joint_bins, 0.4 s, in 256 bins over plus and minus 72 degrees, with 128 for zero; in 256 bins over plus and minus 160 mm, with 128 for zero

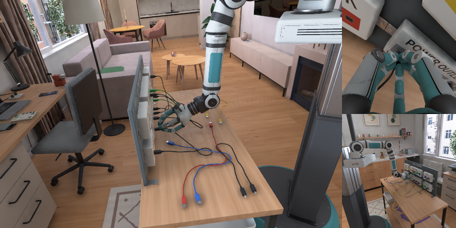R joints -42 85 90 9 -60 107, 572 412 901, 76 49 -42, 41 -87 -28, 10, tips 0 -13 146, 10 -3 145, 7 10 145, -7 12 146, -13 -5 145. Torso joints 943. Base. Camera 108 1089 1410, 45 -75 -48, -88 -47 -9

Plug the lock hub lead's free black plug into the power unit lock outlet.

128 128 126 128 130 128 0 128 128 128 128 128 128 128 128 128 128 128 128 128 128 128 128 128 128 128
